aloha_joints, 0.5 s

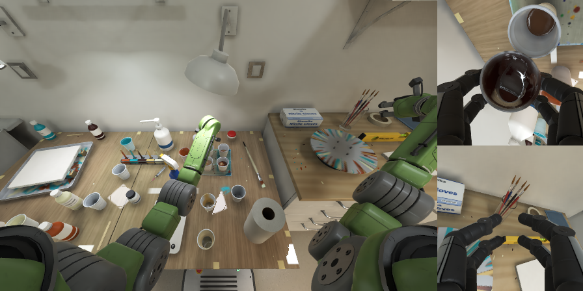R joints 50 36 63 23 46 -78 56, 625 -703 422, 79 -36 -50, -10 -88 47, 22, tips 18 -19 146, 18 19 146, -18 19 146, -18 -19 146. L joints -17 22 41 42 4 -96 28, 719 104 138, 51 27 -82, -84 35 -41, 46, tips 18 31 146, 18 -31 147, -18 -28 146, -18 28 147. Torso joints 660. Base. Head 0 48. Camera 113 -3 755, 67 0 -75, 0 -100 0
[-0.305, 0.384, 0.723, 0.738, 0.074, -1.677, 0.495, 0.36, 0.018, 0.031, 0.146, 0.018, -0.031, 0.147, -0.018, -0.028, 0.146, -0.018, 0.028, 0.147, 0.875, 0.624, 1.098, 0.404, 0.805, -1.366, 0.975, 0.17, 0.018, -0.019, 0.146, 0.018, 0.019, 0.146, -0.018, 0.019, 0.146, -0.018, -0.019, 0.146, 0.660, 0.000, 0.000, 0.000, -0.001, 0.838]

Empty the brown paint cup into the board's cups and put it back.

[-0.459, 0.348, 0.619, 0.773, -0.414, -1.571, 0.609, 0.25, 0.018, 0.026, 0.146, 0.018, -0.022, 0.145, -0.018, -0.023, 0.146, -0.018, 0.023, 0.146, 0.874, 0.624, 1.098, 0.404, 0.804, -1.366, 0.975, 0.17, 0.018, -0.018, 0.146, 0.018, 0.019, 0.146, -0.018, 0.019, 0.146, -0.018, -0.019, 0.146, 0.660, 0.000, 0.000, 0.000, -0.001, 0.838]
